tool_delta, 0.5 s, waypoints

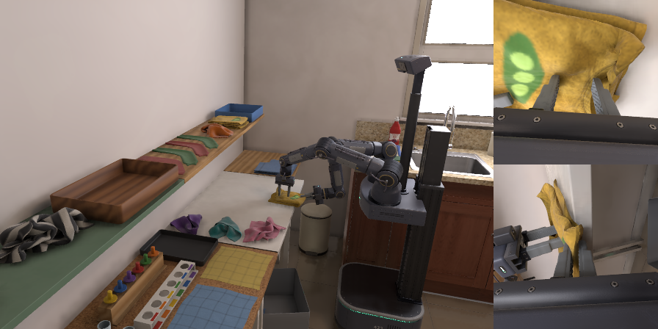R 357 921 2039, -97 23 9, 23 97 -8, 8. L 241 901 2034, -2 100 6, -95 -4 31, 45. Base. Camera 1670, 0 33 94, 100 -1 0

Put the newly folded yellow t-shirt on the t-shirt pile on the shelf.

R500500500500500500497 L497547502487501502499 B500500500
